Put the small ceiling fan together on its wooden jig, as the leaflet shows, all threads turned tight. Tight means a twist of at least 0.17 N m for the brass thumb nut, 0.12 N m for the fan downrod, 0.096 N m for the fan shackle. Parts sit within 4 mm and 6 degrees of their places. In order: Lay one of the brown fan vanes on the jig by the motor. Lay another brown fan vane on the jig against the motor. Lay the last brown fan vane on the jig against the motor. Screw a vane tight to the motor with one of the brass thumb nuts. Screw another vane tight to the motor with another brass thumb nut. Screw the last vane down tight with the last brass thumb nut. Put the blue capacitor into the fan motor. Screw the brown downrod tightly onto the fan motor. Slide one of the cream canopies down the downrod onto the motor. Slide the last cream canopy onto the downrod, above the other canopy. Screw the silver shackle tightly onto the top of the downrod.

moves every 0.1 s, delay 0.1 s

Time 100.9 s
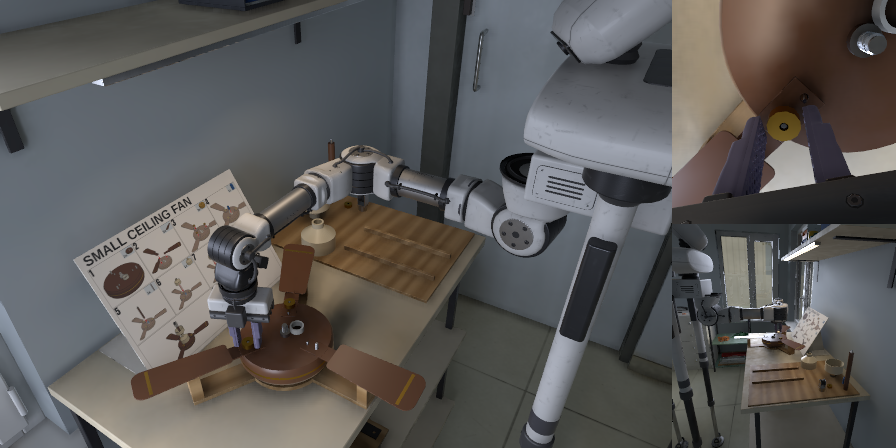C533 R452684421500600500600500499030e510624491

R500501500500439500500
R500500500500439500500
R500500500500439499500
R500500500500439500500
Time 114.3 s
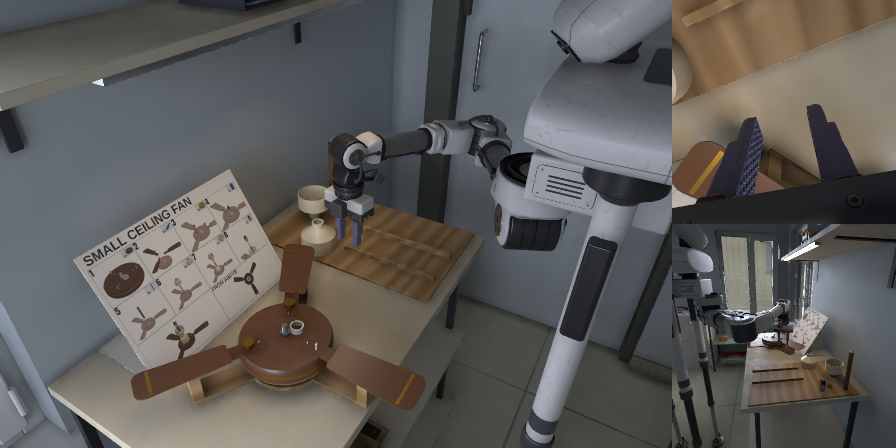C533 R504674496500600500573500432036e585624530

R504501564500516500500
R500501564501517500500
R497500564501518500500
R496499565501518500500e499500500
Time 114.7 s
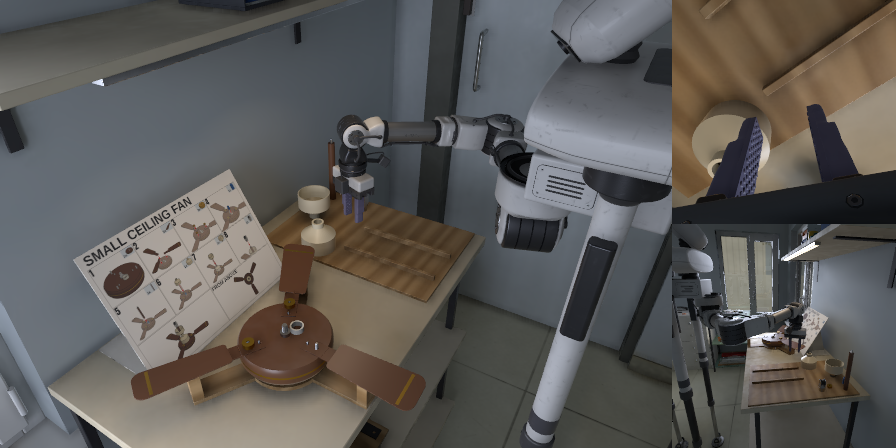C533 R507674523500600499555500417039e596624529

R495499565501517500500e492503501
R495500564501517500500e488500500
R495500563501518500500
R495501563501518501500
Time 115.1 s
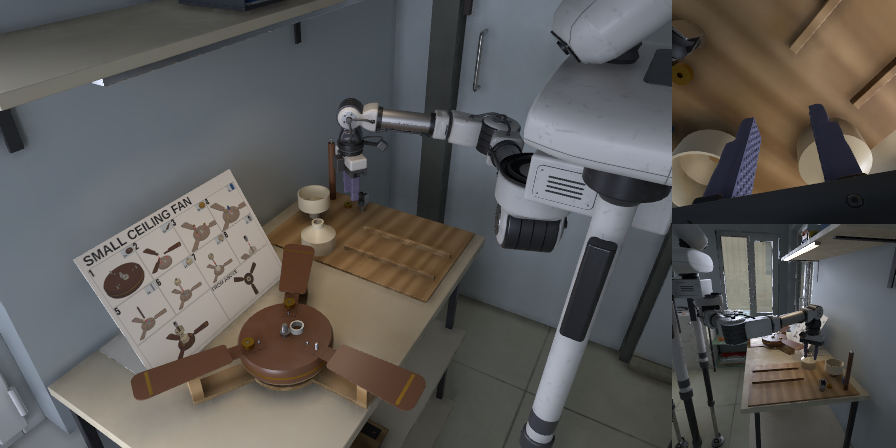C533 R506675550500600499532499405039e593624529

R494501560501517501500
R495506552501515500500
R496513534501511500500
R497518516501507500500
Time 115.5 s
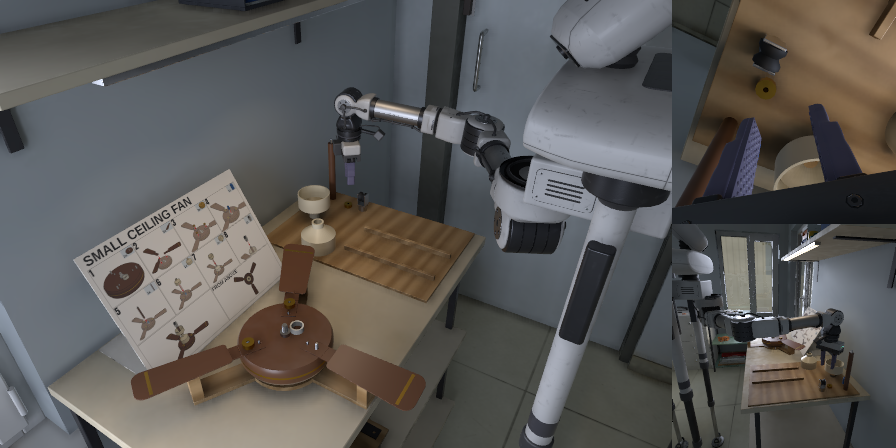C533 R505676574500600499509499400039e584624530

R498513505
hold
hold
R499500499
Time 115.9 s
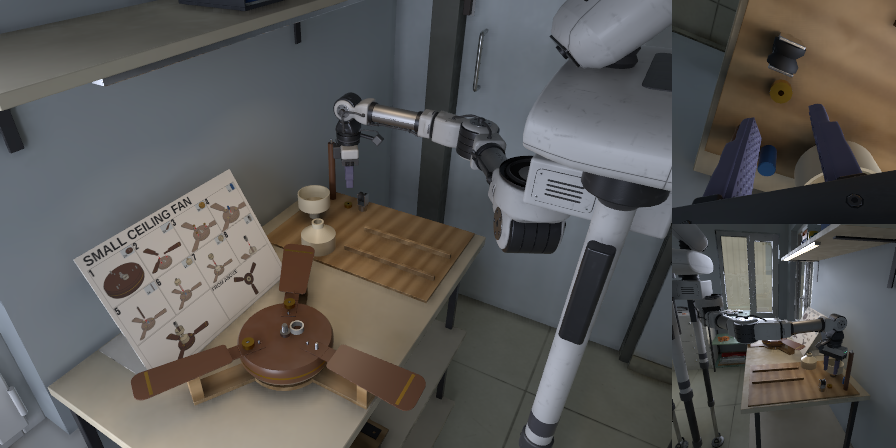C533 R505681576500600500505500400039e582626530

hold
hold
R499508501500499500500
R498517502500498500500
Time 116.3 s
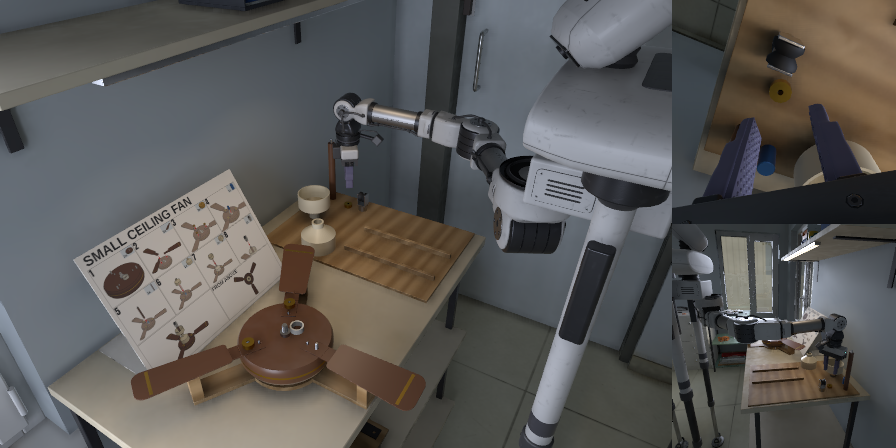C533 R505681576500600500505500400039e582626530

R498526503500498500500
R498530503500498500500
R500531502
R500530500
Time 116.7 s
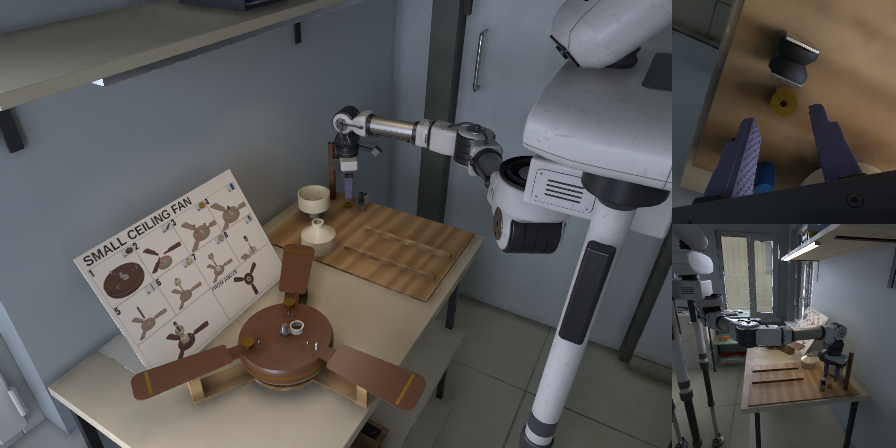C533 R504692577500600500509500400039e580630530

R500524500
R500518500
R500509500
hold
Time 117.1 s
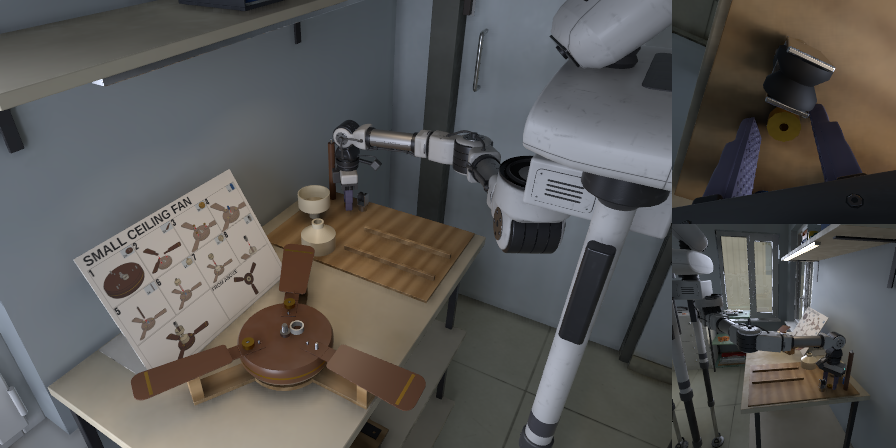C533 R504701577500600500508500400039e580635529

hold
hold
R500500500500500500461
hold
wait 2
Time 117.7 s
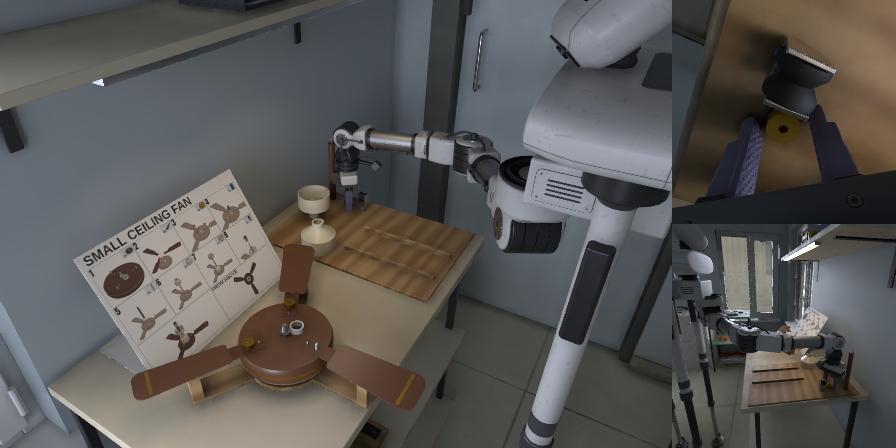C533 R504701577500600500509500400029e580636529

hold
hold
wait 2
R500488500500499500500
R500476496500497500500
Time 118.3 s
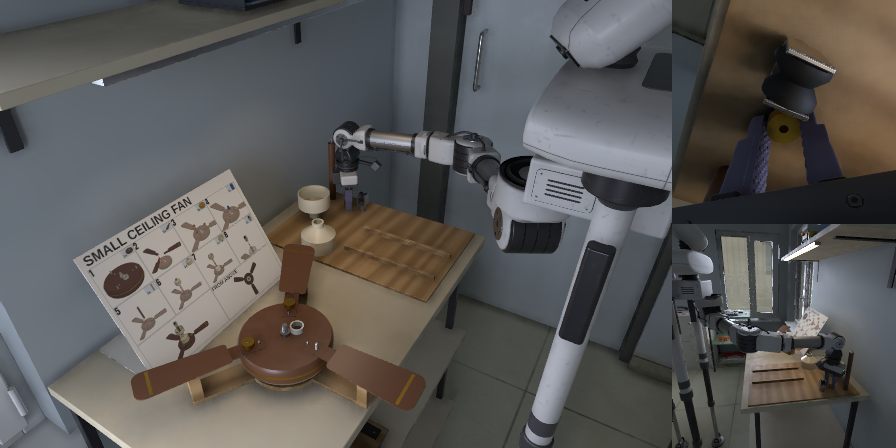C533 R504701577500600500509500400024e580636529

R499470480500490500500
R497472462500481500500
R495478448500473500500
R495484440499469500500
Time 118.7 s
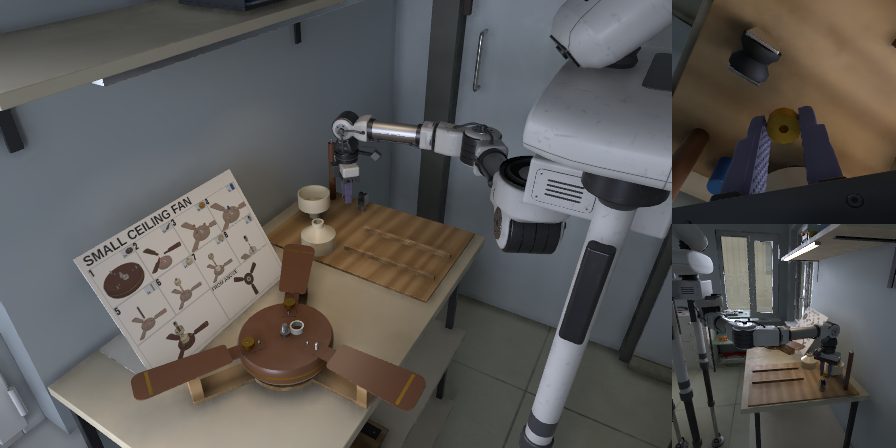C533 R503689567500600501528501404024e584630530

R495488436499467499500
R494488436499466499500
R494488436499466499500
R495489436499466500500
